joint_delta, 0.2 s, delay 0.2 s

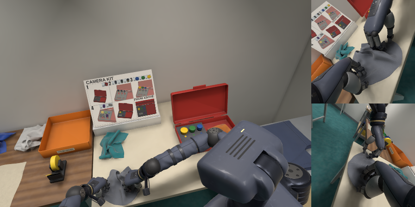R joints 73 -3 -98 86 50 -50 39, 435 222 15, 2 3 -100, 47 88 3, 20, tips 15 31 123, 21 65 125, 4 66 125, -13 63 121, -28 65 109. L joints 59 80 -81 102 101 -35 -33, 482 360 14, 3 -2 -100, -73 68 -3, 17, tips 15 -33 123, 21 -64 125, 4 -66 125, -13 -63 122, -28 -65 109. Torso joints 647. Base. Camera -77 249 977, 72 -26 -64, -39 -92 -7

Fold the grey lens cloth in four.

R496499497495497504499480t502516495i500490497m500495498r500497500l500498500 L497497498495503501495483t502485495i500508497m500504498r500502500l500502500 B500500500
